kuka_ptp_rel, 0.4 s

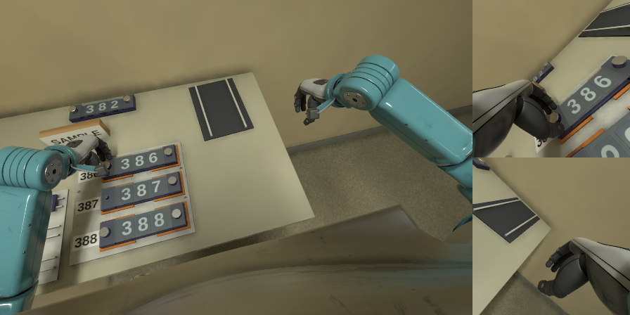R joints 19 50 -21 126 30 -79 40, 454 -288 97, -1 0 -100, 100 0 -1, 30, tips 15 24 124, 21 69 126, 4 69 125. L joints 12 25 -12 118 14 -81 22, 468 252 44, 0 0 -100, -100 0 0, 31, tips 15 -24 125, 21 -69 126, 4 -70 125. Torso joints 300. Base. Camera 134 -16 556, 46 -12 -88, -25 -97 0

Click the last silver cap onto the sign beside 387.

R: GRIP(30.2)
L: PTP_REL {A1 1.11, A2 0.36, A3 0.47, A4 1.58, A5 0.94, A6 -2.54, A7 0.08}
L: GRIP(30.9)
